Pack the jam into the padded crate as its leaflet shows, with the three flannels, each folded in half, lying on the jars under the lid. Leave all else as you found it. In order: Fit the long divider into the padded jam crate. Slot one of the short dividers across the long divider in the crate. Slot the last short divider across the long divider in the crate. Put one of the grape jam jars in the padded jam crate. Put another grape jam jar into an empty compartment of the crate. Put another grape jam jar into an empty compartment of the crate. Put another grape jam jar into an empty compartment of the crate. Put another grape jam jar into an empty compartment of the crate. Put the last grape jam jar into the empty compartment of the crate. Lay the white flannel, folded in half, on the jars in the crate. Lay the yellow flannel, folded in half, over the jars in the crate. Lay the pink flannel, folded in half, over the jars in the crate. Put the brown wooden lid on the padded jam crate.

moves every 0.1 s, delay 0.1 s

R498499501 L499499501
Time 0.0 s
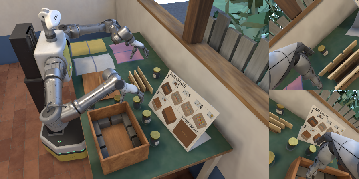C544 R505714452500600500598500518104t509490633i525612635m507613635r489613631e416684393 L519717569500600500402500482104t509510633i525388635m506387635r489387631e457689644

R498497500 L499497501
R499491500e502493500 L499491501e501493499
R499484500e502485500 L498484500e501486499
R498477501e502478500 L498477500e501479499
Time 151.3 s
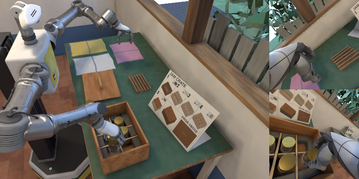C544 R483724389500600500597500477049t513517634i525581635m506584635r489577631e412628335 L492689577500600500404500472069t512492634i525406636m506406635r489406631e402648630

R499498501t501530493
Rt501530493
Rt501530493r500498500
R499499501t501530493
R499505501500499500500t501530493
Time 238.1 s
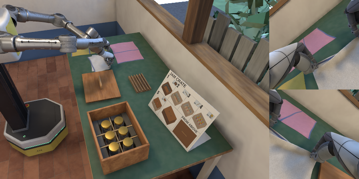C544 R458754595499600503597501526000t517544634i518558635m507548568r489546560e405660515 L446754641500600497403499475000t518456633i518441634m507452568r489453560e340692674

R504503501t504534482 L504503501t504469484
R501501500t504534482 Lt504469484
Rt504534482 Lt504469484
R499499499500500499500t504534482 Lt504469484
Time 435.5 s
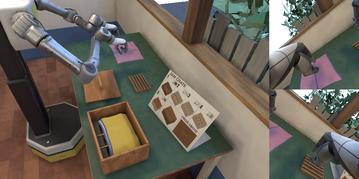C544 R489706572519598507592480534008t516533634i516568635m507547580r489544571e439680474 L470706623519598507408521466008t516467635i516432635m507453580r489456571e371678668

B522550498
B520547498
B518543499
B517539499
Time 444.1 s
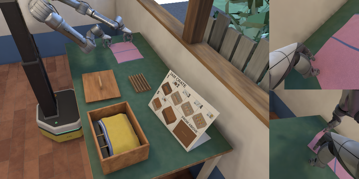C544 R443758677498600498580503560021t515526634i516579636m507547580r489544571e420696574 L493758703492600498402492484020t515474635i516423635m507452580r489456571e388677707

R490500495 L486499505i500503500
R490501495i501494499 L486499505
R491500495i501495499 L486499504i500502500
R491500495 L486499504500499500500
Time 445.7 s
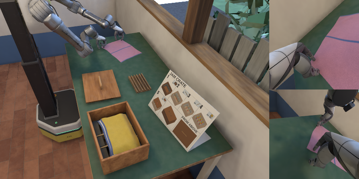C544 R430758672497600498580503560019t515526634i516576636m507547580r489544571e415702569 L471758712493600498402493480019t515474635i516424636m507452580r489456571e366680722

R496500496i501496499 L490500502500499500500i500502499
R498500497 L494500500
hold
Li499501500
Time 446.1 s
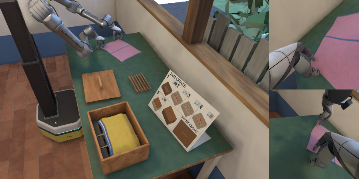C544 R429758671497600498580504560018t515526634i516574635m507547580r489544571e415702567 L467758713493600498402493479019t515474635i517425635m507452580r489456571e362681724

R499500499 L500499499
R498500498 L496499500
R495500496i500498500 L490499502501499501500
R493500494 L485499504
R492500494 L483500504
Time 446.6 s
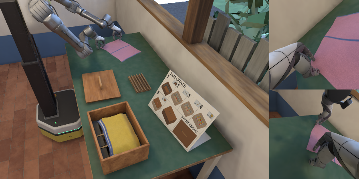C544 R428758670497600498580504560019t515526634i516575635m507547580r489544571e414703567 L466758713493600498403492479019t515474635i516425635m507453580r489456571e361681724

R492500494500500501500 L483500503
R493500493 L483499502500499500500
R493500493 L483499502
R493500493 L483499501i500501500
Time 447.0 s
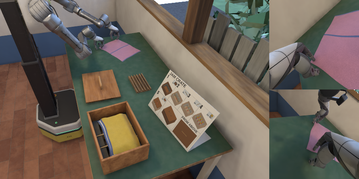C544 R425758668497600498580504560019t515526634i516576636m507547580r489544571e413704565 L459758715493600499403492478019t515474635i516425635m507453580r489456571e354681727

R493500494 L483500501500499500500
R494500494 L483499501
R494500494i500496499 L483499500
R494500493 L483500500
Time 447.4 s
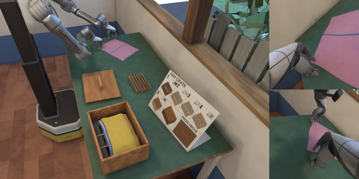C544 R423758666497600498580504560019t515526634i516575636m507547580r489544571e412705563 L452758716493600499403493477019t515474635i516425635m507453580r489456571e348681729

R495500493500501500500 L483500499500499500500
R495500493 L483500500i500501500
R495500494 L483500500
R495500494 L483499499500499500500i500502500
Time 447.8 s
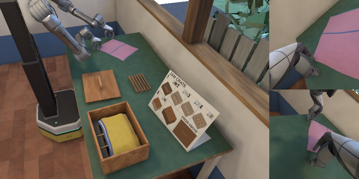C544 R421758664497600498580504560018t515526634i516575635m507547580r489544571e411706561 L445758717493600499403493476019t515474635i516424635m507453580r489456571e341681730

R495500493 L482500498
R495500493500501500500 L482500498500499500500
R496500493i500498500 L483500498
R496500493 L483500497500499501500
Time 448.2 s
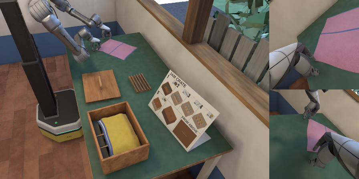C544 R419758662497600498580504559018t515526634i516575635m507547580r489544571e410707559 L438758717494600499403493475019t515474635i516424636m507453580r489456571e334680731

R497500493499501500500 L483500496500498501500
R497501492 L483500496
R496501492500502501500 L483500496500499500500
R496500492 L483500495500499500500
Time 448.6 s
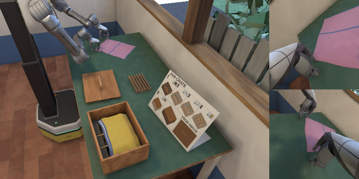C544 R418758659497600498581504558019t515526634i516575635m507547580r489544571e409708557 L431758716493600498404493473019t515474635i516424636m507453580r489456571e328680731

R497501492500501500500 L483500495i500503500
R497501492499501500500 L483500495500499500500
R497500493499502500500 L483500495
R497500493 L483500494500499500500i501503499
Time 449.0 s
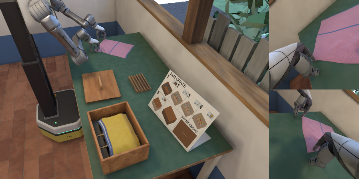C544 R417758657497600498582504557019t515526634i516575636m507547580r489544571e408709555 L425758714494600498404494472019t515474635i516424636m507453580r489456571e322680731

R498500493500501500500 L483500494i501504499
R498501492500502500500 L484500493500499500500
R498501493 L484499493501498500500
R498500493 L485499492i499499500
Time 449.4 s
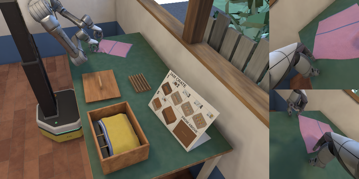C544 R416758654497600498583504555018t515526634i516575635m507547580r489544571e406709553 L418758712494600498405494470017t515474635i517427635m507453580r489456571e315680730

R499501492499501500500 L485500492500499500500i499498500
R499501492500502500500 L485501492500499500500
R499500492500502501500 L485501492i500498500
R498500493500502501500 L485500491500499500500
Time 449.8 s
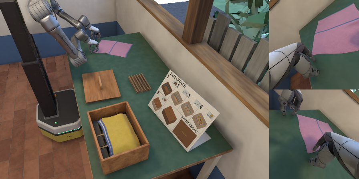C544 R415758652497600499584503554018t515526634i516575635m507547580r489544571e406710551 L411758710495600499405495468018t515474635i516426635m507452580r489456571e309681729

R499500493499502500500 L484501490i500502500
R499500493499502500500 L485500490500499500500i500502500
R499500493 L486500491i500503500
R500501494500501500500i500499499 L488500492500499501500
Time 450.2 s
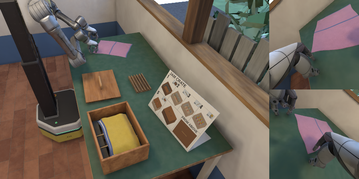C544 R415758649496600498586504551018t515526634i516574635m507547580r489544571e404711549 L405758706495600499406495467020t515474635i516423636m507452580r489456571e304682727

R500501496500501500500 L491500494500499501500i500503500
R500500497
hold
Ri500500501 Li501504499
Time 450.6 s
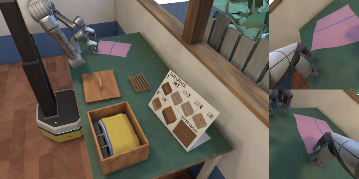C544 R415758648496600498586504550018t515526634i517574635m507547580r489544571e404711548 L402758704495600499406495466019t515474635i516423636m507453580r489456571e301682726

Ri499500501 Li501504499
Ri499501501 L501496499500500500500i501504499
L505492499
L511490500i499500500
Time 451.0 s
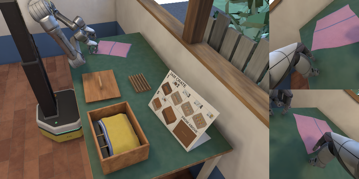C544 R415758648496600498586504550018t515526634i516574635m507547580r489544571e404711548 L402757704495600499406495466018t515474635i517427635m507453580r489456571e301682726

L516493500i499498501
Ri500502500 L519496500
L521497500i500499500
L521498500
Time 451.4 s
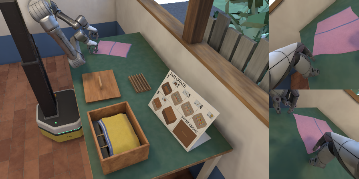C544 R415758648496600498586504550018t515526634i516574635m507547580r489544571e404711548 L409755705495600499406495466019t515474635i516425636m507453580r489456571e306683727

L520498500
L520498501
Ri499503500 L520498501
L517501500
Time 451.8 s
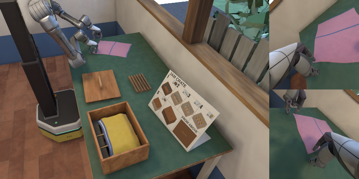C544 R415758648496600498586504550018t515526634i517574635m507547580r489544571e404711548 L418755705495600499406495466018t515474635i516425635m507453580r489456571e314685727

Ri499503501 L513505500e514503500
L508507500e510502499
Ri499503501 L504505499e505502498
L502503499e502502498
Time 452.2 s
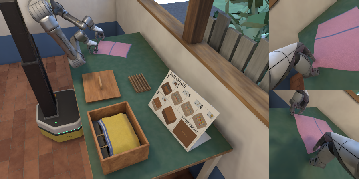C544 R415758648496600498586504550018t515526634i516574635m507547580r489544571e404711548 L423757705495600499406494466018t515474635i516425635m507452580r489456571e320686726

Le501502499
Ri499504500
hold
Li500499500
hold
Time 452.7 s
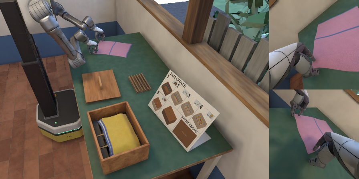C544 R415758648496600498586504550019t515526634i516575635m507547580r489544571e404711548 L424758705495600499406495466019t515474635i517425635m507452580r489456571e320687725

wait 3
Ri500504501 L500500500
hold
hold
L500499499
Ri499504501
hold
L500500499i499499501
hold
hold
Li499498500
hold
Li499497500
hold
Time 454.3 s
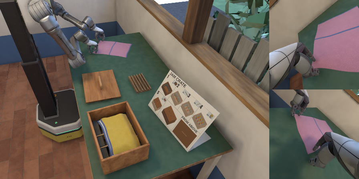C544 R415758648496600498586504550019t515526634i516575636m507547580r489544571e404711548 L424758705495600499406495466018t515474635i516426635m507452580r489456571e320687725

hold
Ri499505500
hold
R500501499 L499501500i500497501
hold
Li500496501
Li499496500
hold
R500501499 L500501499i499496500
hold
R499501499500501500500 L497501499
Ri500504501 L491501499499500500500i499495501
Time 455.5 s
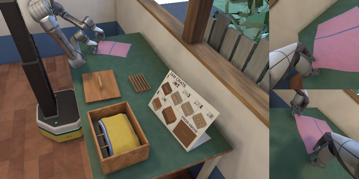C544 R415758648496600498586504550019t515526634i516575635m507547580r489544571e404711548 L424758705495600499406495466018t515474635i516426635m507452580r489456571e320687725

R499501498500501500500 L486501499
R498501498500501500500 L484501499
R498502498499501500500 L483502499i500503500
R498502498499501500500i499502500 L483502498i500506499
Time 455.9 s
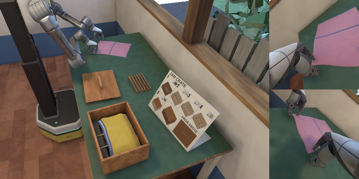C544 R414758648497600499587503549019t515526634i517576636m507547580r489544571e403711548 L420758705496600498406496466022t515474635i516417636m507452580r489456571e316686726

R498502497500502500500 L483501498i500509499
R498501497 L484501497i501511499
R498501497i499500500 L484501497i501510499
R499501497499501501500i499499500 L484501496i501509499
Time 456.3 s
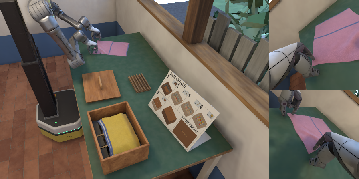C544 R414758648497600499588503547020t515526634i516578636m507547580r489544571e402712548 L414758705496600498406496466021t515474635i516420636m507453580r489456571e310685726

R499501496i499498500 L484501496i501509498
R498502496499502500500i499497500 L484501496
Ri500496500 L484501496
R498501497i500495499 L485500495
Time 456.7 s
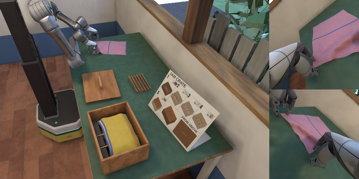C544 R413758647497600499589503546021t515526634i516579636m507547580r489544571e402712548 L407758704496600498406495466017t515474635i517428635m507453580r489456571e305684725

R498501497500501501500i500494499 L486500495i500502500
R497502497500502501500i500494499 L486500495i500501500
Ri500494499 L485501495i500501500
R497501498 L484501495i500501500
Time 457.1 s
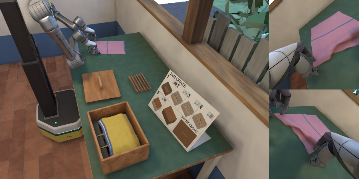C544 R413758647497600499589503545020t515526634i516577636m507547580r489544571e401712548 L402758703496600498406495466017t515473635i517427635m507453580r489456571e300683724

R497501497499501501500i500494499 L485501494
R497501497i500494499 L486501494i500503500
R497501498500501500500 L489502495
Ri501494500 L493502498
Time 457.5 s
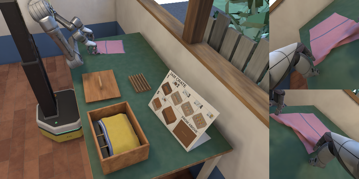C544 R413758646497600498590504543019t515526634i516576635m507547580r489544571e400712548 L396758701496600498406496466019t515473635i516424636m507452580r489456571e295682723

Ri501495500 L496502499i500506499
Li500508499
hold
Li500509499
R497499499499501501500 L498501499
